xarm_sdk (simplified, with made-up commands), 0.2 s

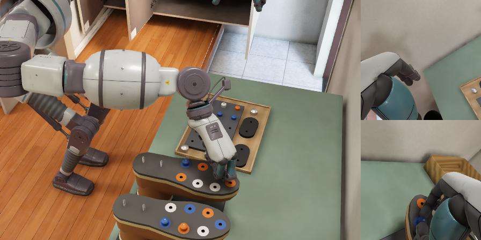R 823 -596 166, 1 0 -100, 65 -76 0, 3, tips 24 41 132, 27 73 135, 9 56 78. L 760 -24 346, 0 0 -100, -100 0 0, 119, tips 22 14 152, 30 -130 154, 6 -130 154. Base. Camera 922 -1332 1052, -19 70 -69, 97 26 0
right.set_servo_cartesian([823.2, -595.8, 166.3, 179.8, -0.4, 40.3])
right.set_gripper_position(22)
right.move_thumb(24.0, 41.1, 132.4)
right.move_index(26.8, 73.3, 135.0)
right.move_middle(8.7, 55.7, 78.5)
left.set_servo_cartesian([760.2, -24.4, 346.1, 179.9, 0.0, -90.0])
left.set_gripper_position(850)
left.move_thumb(21.5, 13.6, 151.9)
left.move_index(29.9, -129.7, 153.6)
left.move_middle(5.8, -130.2, 154.5)
base.move(0.0, 0.0, 0.0)

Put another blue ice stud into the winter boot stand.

right.set_servo_cartesian([823.1, -595.7, 167.1, 179.9, -0.4, 40.3])
right.set_gripper_position(0)
right.move_thumb(24.5, 44.6, 130.9)
right.move_index(27.3, 69.3, 133.0)
right.move_middle(8.7, 55.7, 78.4)
left.set_servo_cartesian([760.1, -24.2, 346.0, 179.9, 0.0, -90.0])
base.move(0.1, -0.1, 0.0)
